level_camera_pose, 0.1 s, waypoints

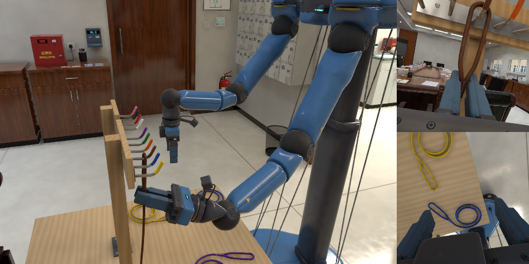R -95 552 1052, 0 100 0, -20 0 98, 94. L -128 418 587, -92 -37 -15, -16 0 99, 13. Base. Camera 773, 1 40 92, 100 -2 0
R476638513500600500480500598094 L468605397408463485484500599013 B500500500

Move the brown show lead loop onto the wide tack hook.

L468605397408463485484499599000 B500501500
